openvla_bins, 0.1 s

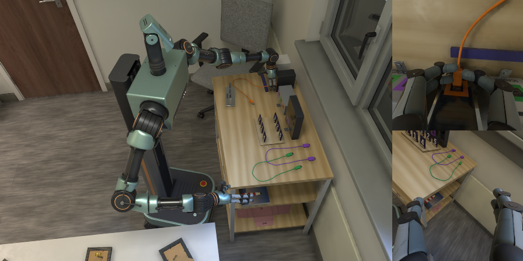R 200 288 1579, 78 -8 62, 62 23 -75, 126, tips 0 -75 146, 12 74 147, -12 74 147. L 476 -285 2160, 16 67 73, -6 -73 68, 7, tips 0 14 130, 12 -7 131, -12 -13 131. Base. Camera 1558, -8 -63 -77

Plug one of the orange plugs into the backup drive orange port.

129 128 128 128 128 128 255 128 128 128 128 128 128 128 128 128 124 129 129 128 128 128 0 128 128 128 128 128 128 128 128 128 128 128 128
